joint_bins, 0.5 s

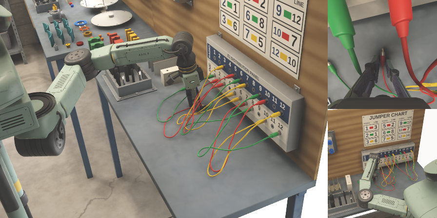R joints -58 94 80 95 -92 -92 -19, 780 94 21, 13 -3 -99, -30 -95 -1, 17. Torso joints 606. Base. Camera 177 -955 829, 34 75 -56, 88 -46 -9

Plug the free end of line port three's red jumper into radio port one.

128 128 128 128 128 128 128 0 128 128 128 128
